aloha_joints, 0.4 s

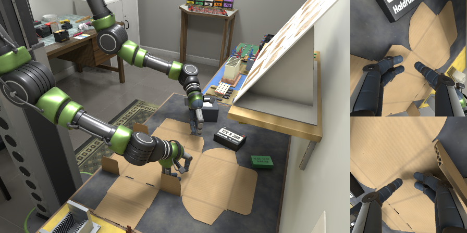R joints -9 17 52 71 -42 88, 607 -41 25, 21 31 -93, -53 -76 -37, 23, tips 0 -21 145, 12 19 147, -12 19 147. L joints 12 11 63 77 -64 82, 602 151 77, 30 -42 -86, 49 -70 52, 22, tips 0 21 146, 12 -20 146, -12 -16 146. Torso joints 792. Base. Camera 814 -630 691, -31 77 -57, 92 39 3
[0.204, 0.196, 1.102, 1.344, -1.108, 1.427, 0.17, 0.000, 0.021, 0.146, 0.012, -0.020, 0.146, -0.012, -0.016, 0.146, -0.157, 0.292, 0.903, 1.234, -0.737, 1.542, 0.18, 0.000, -0.021, 0.145, 0.012, 0.019, 0.147, -0.012, 0.019, 0.147, 0.792, 0.000, 0.000, 0.000]

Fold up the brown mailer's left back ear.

[0.226, 0.211, 1.067, 1.350, -1.124, 1.400, 0.18, 0.000, 0.022, 0.145, 0.012, -0.021, 0.147, -0.012, -0.019, 0.147, -0.155, 0.303, 0.859, 1.267, -0.731, 1.494, 0.29, 0.000, -0.021, 0.146, 0.012, 0.033, 0.150, -0.012, 0.032, 0.150, 0.792, 0.000, 0.000, 0.001]
